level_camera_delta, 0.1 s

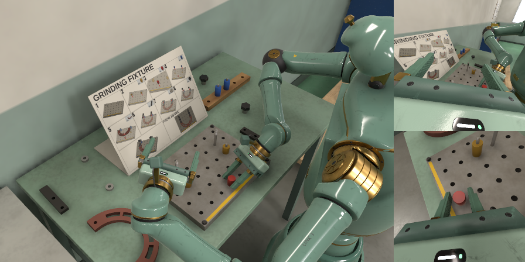R 139 915 715, -66 65 -39, -51 0 86, 37. L -37 677 625, 21 7 98, 96 16 -22, 110. Base. Camera 960, 2 70 72, 100 -3 0

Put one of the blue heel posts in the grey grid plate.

R500490500 L500500500 B500500500
